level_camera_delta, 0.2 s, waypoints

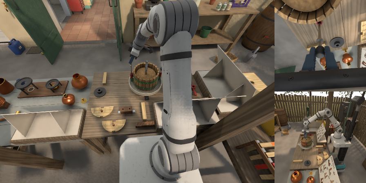R -44 526 660, -37 93 7, -18 1 -98, 18. Base. Head -5 53. Camera 819, 0 80 60, 100 0 0

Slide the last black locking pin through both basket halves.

R500509500500500500482 B500500500 E499500
